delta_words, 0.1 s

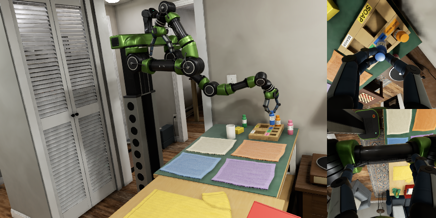R -13 -4 1491, 0 100 0, 84 0 -54, 126, tips 0 -75 146, 12 74 147, -12 74 147. L 672 465 1640, 0 100 1, 100 0 9, 14, tips 0 15 145, 12 -16 146, -12 -15 146. Base. Camera 1437, -3 22 98, 99 12 0

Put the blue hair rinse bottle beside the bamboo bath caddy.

R right 0 tipaway 0 L right 20 down 16 near 8 tipaway 0 close 14t500491497i500508497m500506498 B500500500
